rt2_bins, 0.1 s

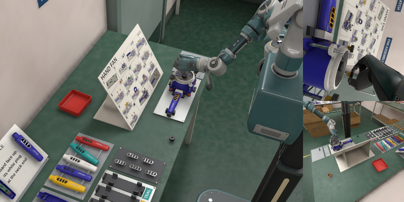R 463 -400 869, 53 -70 -48, 82 57 9, 9, tips 15 30 124, 15 64 125, 7 45 63, -10 42 56, -22 41 51. Base. Camera 181 906 1963, 21 -66 -72, -94 -35 5

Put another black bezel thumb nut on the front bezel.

0 129 127 127 128 128 128 255 128 128 128 128 128 128 128 128 128 128 128 128 128 128 128 128 128 128
